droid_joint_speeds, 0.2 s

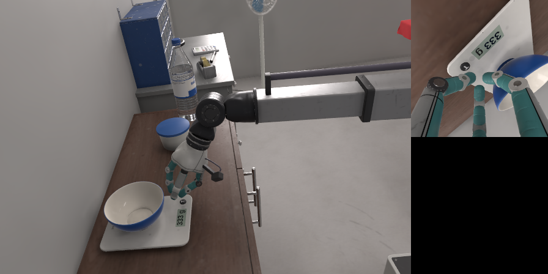R joints -84 204 204 13 -62 -27, 108 964 859, -14 49 -86, -26 82 51, 13, tips 0 -15 146, 12 7 146, -13 7 146. Torso joints 590. Camera -517 821 1419, 84 6 -54, -2 -99 -13

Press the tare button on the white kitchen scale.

[-0.02, 0.026, 0.026, -0.12, -0.24, 0.08, 0.94, 0.000, -0.004, 0.006, 0.017, 0.011, 0.010, -0.018, 0.012, 0.010, 0.000]
